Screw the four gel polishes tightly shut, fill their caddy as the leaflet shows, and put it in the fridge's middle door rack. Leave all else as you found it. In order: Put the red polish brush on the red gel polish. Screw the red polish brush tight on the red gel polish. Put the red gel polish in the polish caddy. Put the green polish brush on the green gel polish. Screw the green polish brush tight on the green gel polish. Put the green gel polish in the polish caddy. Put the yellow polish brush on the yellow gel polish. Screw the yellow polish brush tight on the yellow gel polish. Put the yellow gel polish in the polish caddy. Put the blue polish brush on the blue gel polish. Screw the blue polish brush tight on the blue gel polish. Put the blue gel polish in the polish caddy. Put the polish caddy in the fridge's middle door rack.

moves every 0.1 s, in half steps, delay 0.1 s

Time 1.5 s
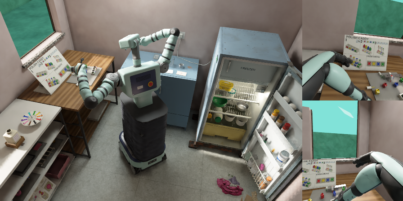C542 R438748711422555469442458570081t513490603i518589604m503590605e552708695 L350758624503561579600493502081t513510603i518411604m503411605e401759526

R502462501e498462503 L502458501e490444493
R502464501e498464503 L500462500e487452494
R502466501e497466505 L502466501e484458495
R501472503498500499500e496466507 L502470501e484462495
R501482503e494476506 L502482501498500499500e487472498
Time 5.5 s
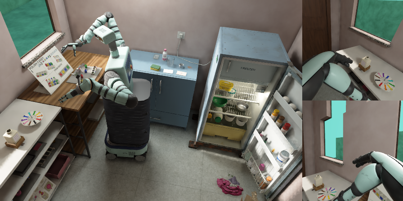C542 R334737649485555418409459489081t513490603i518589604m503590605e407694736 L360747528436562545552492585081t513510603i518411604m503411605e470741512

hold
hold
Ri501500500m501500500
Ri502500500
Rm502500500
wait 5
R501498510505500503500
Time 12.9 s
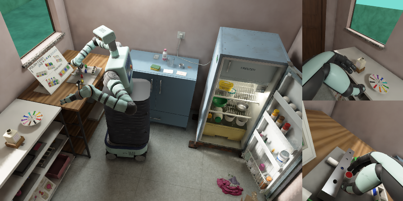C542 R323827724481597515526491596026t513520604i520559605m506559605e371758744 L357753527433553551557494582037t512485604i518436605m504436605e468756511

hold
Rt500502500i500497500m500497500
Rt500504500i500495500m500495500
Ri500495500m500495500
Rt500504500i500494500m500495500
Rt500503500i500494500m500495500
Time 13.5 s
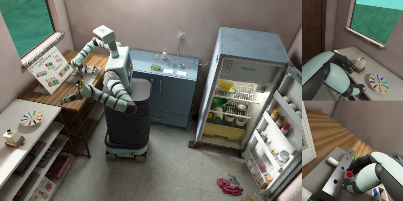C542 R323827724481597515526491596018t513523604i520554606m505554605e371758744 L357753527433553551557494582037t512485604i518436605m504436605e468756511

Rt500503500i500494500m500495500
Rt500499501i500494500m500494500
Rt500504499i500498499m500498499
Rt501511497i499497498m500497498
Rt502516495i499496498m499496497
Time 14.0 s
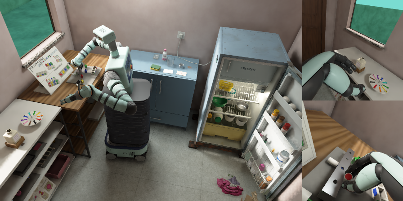C542 R323827724481597515526491596013t513523605i520548606m506549606e371758744 L357753527433553551557494582037t512485604i518436605m504436605e468756511

Ri499495498
Rt501514496i499492498m499493497
hold
Ri498492497
hold
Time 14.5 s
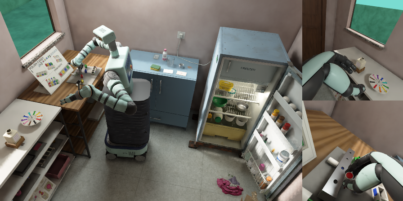C542 R323827724481597515526491596011t513526604i521549606m505550605e371758744 L357753527433553551557494582037t512485604i518436605m504436605e468756511

R502494501 L499500504502502501500
R503470499 L484518513505508508500e480540494
R505446492499496504500 L466536523506514516500
R517438466497486515500 L453552536507518522500
R529440438495478526500 L446558546507520522500
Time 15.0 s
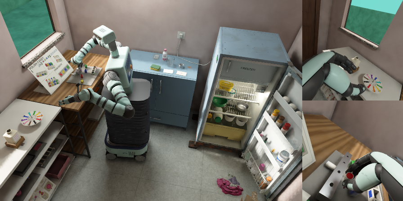C542 R324819722477596514524492597011t513526604i520549605m505550605e371754745 L351759531433546558564496577037t512485604i518436605m504436605e465764511

R537454421495474533500 L454546544507518519500
R537474417494472534500 L467530536504514512500
R528502442495480523500 L484514521501508506500
R514522471497490512500 L497500508501502503500
R508520488
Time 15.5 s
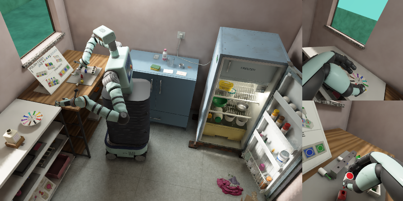C542 R331813704452588502504500600011t513526604i520549605m505549605e370750745 L341769540436535568573501568037t512485604i518436605m504436605e455778510

hold
hold
hold
R501498503499500494500
R499500504498500492500
R499500504498502492500
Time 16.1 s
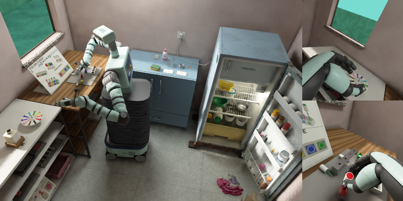C542 R331815703452588501503500600011t513526604i520549605m505549605e370752744 L341769540436534568573501568037t512485604i518436605m504436605e455779511

R501498506500502493500
hold
Rt500513496m500494498
hold
R502498501
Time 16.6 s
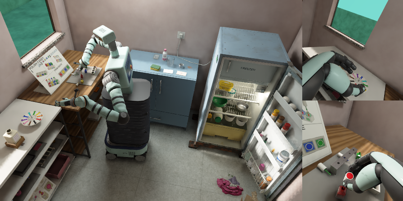C542 R331815703457590501504500600011t513526604i520549605m505550605e370752744 L341769540436534568573501568037t512485604i518436605m504436605e455779511

hold
R502502501498502499500
R502506501
R503508499
R503508499
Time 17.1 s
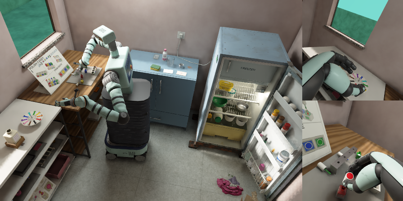C542 R331816703457590501504501600011t513526604i520549605m505550605e370752744 L341769540436534568573501568037t512485604i518436605m504436605e455779511

R502508501
R502508501
R502508501
R502508501
R502508501
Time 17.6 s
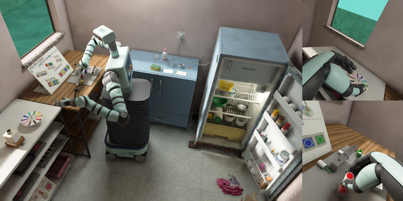C542 R331819703457590501504501600011t513526604i520549605m505550605e370755743 L341769540436534568573501568037t512485604i518436605m504436605e455779511

R503508502
R503508502
R502508501
R502508501
R502508501
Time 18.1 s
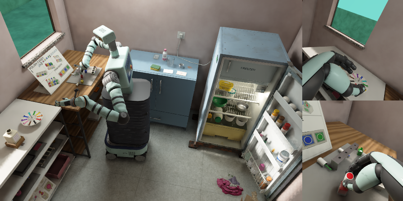C542 R331822703457590501504501600011t513526604i520549605m505550606e370757743 L341769540436534568573501568037t512485604i518436605m504436605e455779511

R502508501
R502506501
R504504501
R502498501
hold
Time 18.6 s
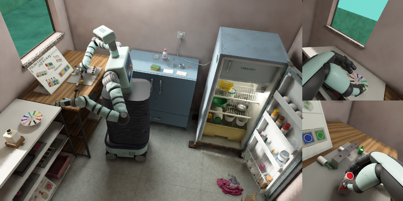C542 R331824703457590501504501600011t513526604i520549605m505550605e370758743 L342769540436534568573501568037t512485604i518436605m504436605e455779511

hold
hold
hold
hold
L481516521501504506500
L462536544503510509500
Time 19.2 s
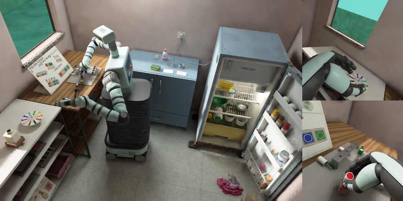C542 R331824703457590501504501600011t513526604i520548605m505550605e370758743 L341769540436534568573501568037t512485604i518436605m504436605e455779511

R502498501 L449542567502514511500
L445544584501518513500
L449536596500520514500
L454528604497520515500
L456526605496520514500
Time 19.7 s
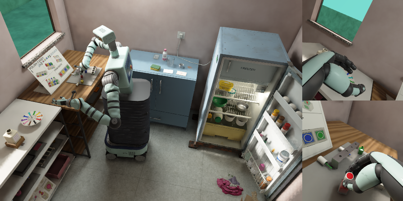C542 R331824703457590501504501600011t513526604i520549605m505550605e370758743 L328780560443526578581509557037t512485604i518436605m504436605e438797516

L456526605492518512500
L457528606488516511500
Rt499513496m500494497 L457530606486516510500
L462530606483516511500
L468526608481514511500
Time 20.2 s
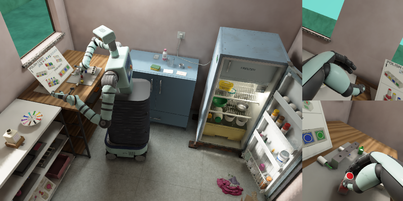C542 R331824703457590501504501600011t513526604i520548605m505550605e370758743 L315789589453526584588523542037t512485604i518436605m504436605e416812529

L475522612478516512500
L482520615477518514500
L491516616476518515500
L496512612476518518500
L501508594480514516500
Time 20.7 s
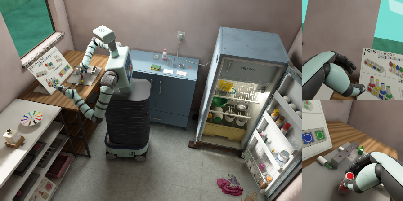C542 R331824703457590501504501600011t512526604i520548605m505550605e370758743 L309796620462538584589541521037t512485604i518436605m504436605e399817545

L503504569485510512500
L504502538491508506500
hold
hold
hold
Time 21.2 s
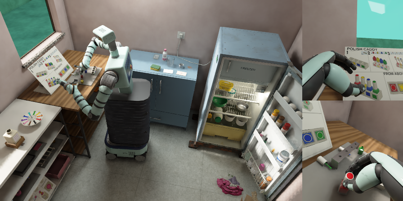C542 R331824703457590501504501600011t512526604i520548605m505550605e370758743 L309798636466545583586551508037t512485604i518436605m504436605e393817553

hold
hold
hold
L501496498
hold
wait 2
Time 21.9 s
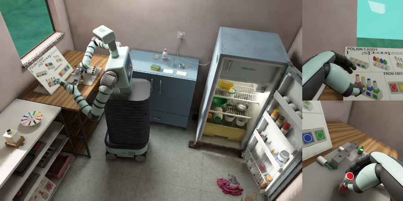C542 R331824703457590501504501600011t512526604i520548605m505550605e370758743 L309798636466545583586550508037t512485604i518436605m504436605e392817553

R502498497500530500500
R502500497500560500500
R501500496500568500500
R501498496500568500500
R501498496500568500500
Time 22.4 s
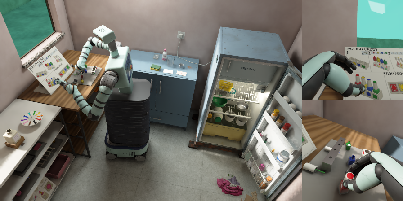C542 R331824703461590518545502589011t512526604i520548605m505550605e363754735 L309798636466545583586550508037t512485604i518436605m504436605e392817553

R502498497500568500500
R502498497500566500500t501513496
R499498497500562500500
R499496497500538500500
R501492498498512499500
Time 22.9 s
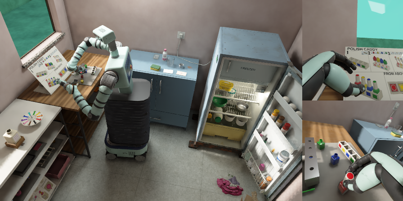C542 R331824703479590538589501546011t512526604i520548605m505550605e357749723 L309798636466545583586550508037t512485604i518436605m504436605e393817553

R502470501
R501446498499498502500
R502430482499488509500
R501422462497476515500
R498432441494462520500
